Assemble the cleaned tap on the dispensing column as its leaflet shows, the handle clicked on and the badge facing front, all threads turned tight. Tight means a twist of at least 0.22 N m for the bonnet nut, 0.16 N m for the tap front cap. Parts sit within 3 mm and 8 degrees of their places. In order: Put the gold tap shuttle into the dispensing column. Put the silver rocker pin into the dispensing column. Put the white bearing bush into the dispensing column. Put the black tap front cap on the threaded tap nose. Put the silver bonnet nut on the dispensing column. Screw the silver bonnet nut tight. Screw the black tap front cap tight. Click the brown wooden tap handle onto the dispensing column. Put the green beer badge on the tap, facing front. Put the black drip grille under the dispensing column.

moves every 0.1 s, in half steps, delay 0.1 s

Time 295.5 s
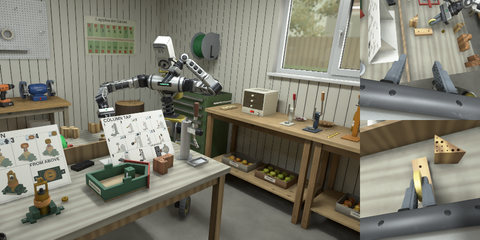C515 R389640703544574450425500433009e356594803 L475568723438574474461500592052e563573723

R506396506500502500500
R517396515e492452507
R530402526500504500500e491456517
R541412537500506500500
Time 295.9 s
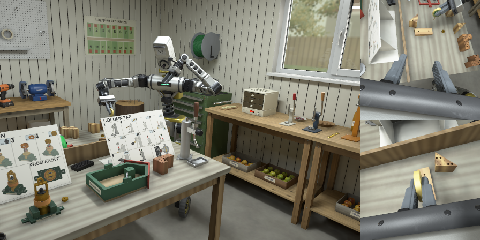C515 R390618705544574449425500434009e355585804 L475568723438574474461500592052e563573723

R551420547500508500500
R556426552502510500500
R558430554502510500500
R560430554500508498500
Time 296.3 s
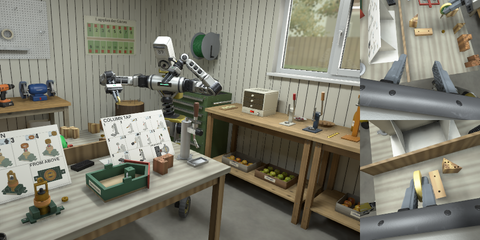C515 R401600715540574447421500439009e353578809 L475567723438574474461500592052e563573723

R560430554500508498500
R558430554500508500500
R560430554500508500500
R560430554502510500500
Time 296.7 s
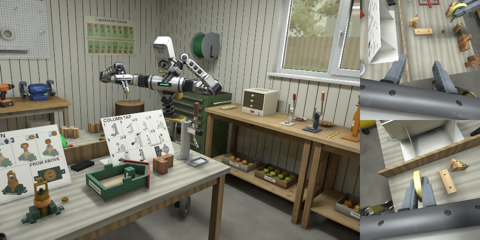C515 R414584727537574444417499445009e353571811 L475567723438574474461500592052e563573723

R558432552502510500500
R547444543500508500500e511454489
R534460532500504498500
R517478517
